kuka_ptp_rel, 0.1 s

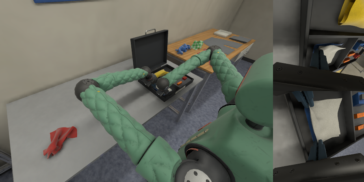R joints 96 51 -111 136 -112 105 -97, 556 -271 44, 17 -49 -85, 0 -87 50, 3. L joints 94 11 -106 96 -70 47 72, 668 -271 44, -17 -49 -85, 0 -87 50, 2. Torso joints 598. Base. Camera 144 409 772, 54 -48 -69, -64 -77 4

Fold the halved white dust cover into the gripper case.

R: PTP_REL {A1 -0.08, A2 0.02, A3 0.02, A4 -0.04, A5 0.00, A6 -0.11, A7 -0.04}
R: GRIP(13.7)
L: PTP_REL {A1 0.01, A2 0.00, A3 0.02, A4 -0.06, A5 0.09, A6 0.13, A7 -0.05}
L: GRIP(14.2)
